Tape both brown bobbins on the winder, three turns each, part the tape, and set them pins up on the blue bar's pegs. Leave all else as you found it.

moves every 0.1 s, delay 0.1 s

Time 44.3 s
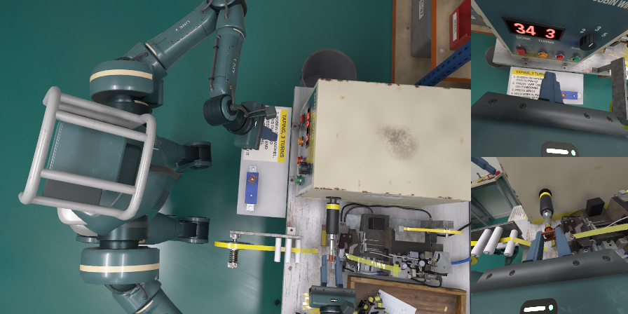C581 R560784228507533594600499493024e481763165 L520765303561578488481500402000e490737383

R500501507
R500501507
R500501507
R500501505
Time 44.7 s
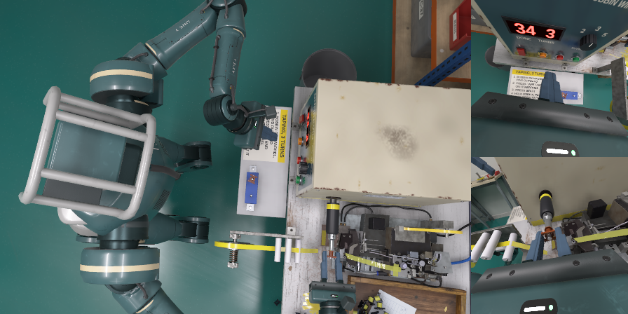C581 R560784230507534594600499493024e481763166 L520765303561578488481500402000e490738383

R500501505
hold
hold
R500500500500500500500
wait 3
R500500501500500500513
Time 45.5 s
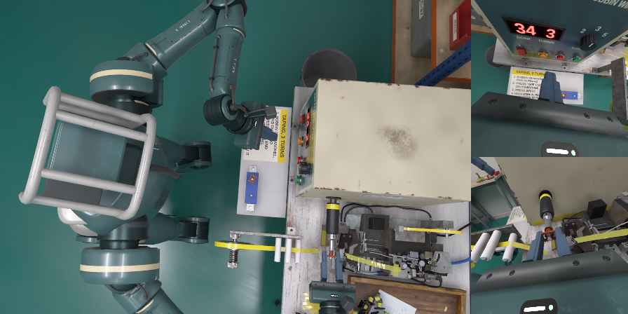C581 R560784230507533594600499493024e481763166 L520765303561578488481500402000e490738383

hold
hold
hold
R500500499
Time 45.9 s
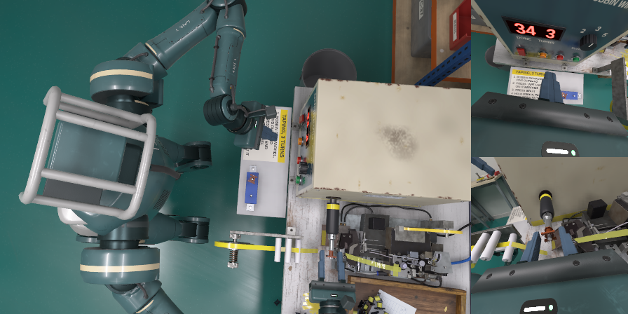C581 R560784230507533594600499493037e481763166 L520765303561578488481500402000e490737383

R500501495
R499501491
R499500486
R499500485
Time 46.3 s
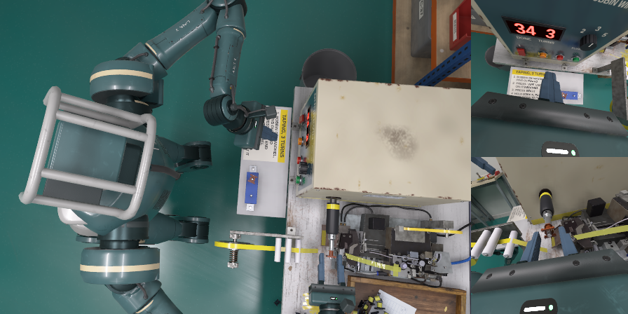C581 R559784228507533594600499493037e481763165 L520765303561578488481500402000e490737383

hold
hold
R500500500
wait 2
R496503498498499501464
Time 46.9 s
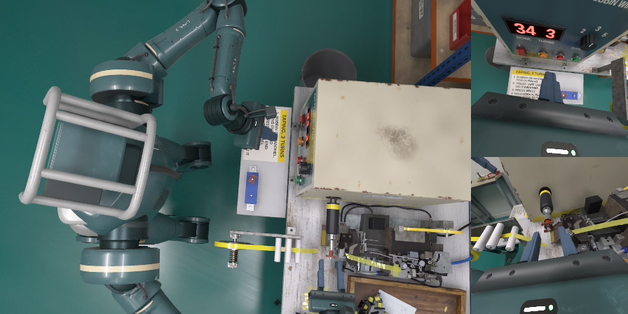C581 R559784225507533594600499493037e480763164 L520765303561578488481500402000e490737383

R491507496495499501500
R485515498494500501500
R480523501494500501500
R478526505
